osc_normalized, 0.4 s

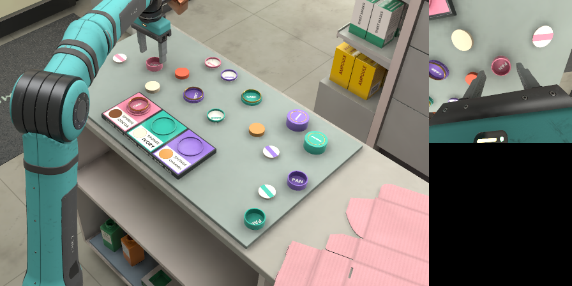R 738 337 64, 0 -1 -100, 0 100 -1, 67. Base. Camera -144 -603 1014, 55 44 -72, 64 -77 2

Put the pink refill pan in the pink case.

[-0.001, 0.002, -0.006, 0.000, 0.000, 0.000, -0.22, 0.000, 0.000, 0.000]
